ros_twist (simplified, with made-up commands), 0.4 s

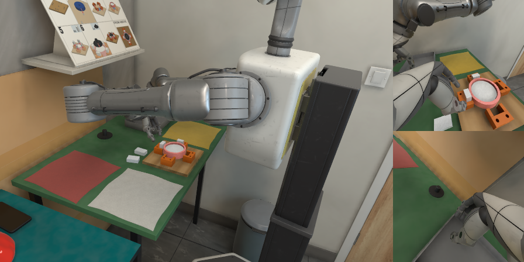R 745 -248 88, 0 1 -100, 91 41 0, 40, tips 14 23 134, 26 79 135, 6 79 135, -11 43 72. L 524 -106 98, -49 -9 -87, -17 99 -1, 24, tips 14 -23 134, 16 -79 135, 6 -46 80, -11 -43 71. Base. Camera -119 771 696, 40 -79 -46, -86 -50 10

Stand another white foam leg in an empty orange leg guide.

right_twist: {linear: {x: 0.000, y: 0.000, z: 0.000}, angular: {x: 0.00, y: 0.00, z: 0.00}}
right_gripper: {position: 0.040}
right_thumb: {thumb_x: 0.000, thumb_y: 0.000, thumb_z: 0.000}
right_index: {index_x: 0.000, index_y: 0.000, index_z: 0.000}
right_middle: {middle_x: 0.000, middle_y: 0.000, middle_z: 0.000}
right_ring: {ring_x: 0.000, ring_y: 0.000, ring_z: 0.000}
left_twist: {linear: {x: 0.027, y: 0.020, z: -0.004}, angular: {x: 0.11, y: -0.63, z: 0.00}}
left_gripper: {position: 0.024}
left_thumb: {thumb_x: 0.000, thumb_y: 0.000, thumb_z: 0.000}
left_index: {index_x: 0.000, index_y: 0.000, index_z: 0.000}
left_middle: {middle_x: 0.000, middle_y: 0.000, middle_z: 0.000}
left_ring: {ring_x: 0.000, ring_y: 0.000, ring_z: 0.000}
cmd_vel: {linear: {x: 0.000, y: 0.000}, angular: {z: 0.000}}
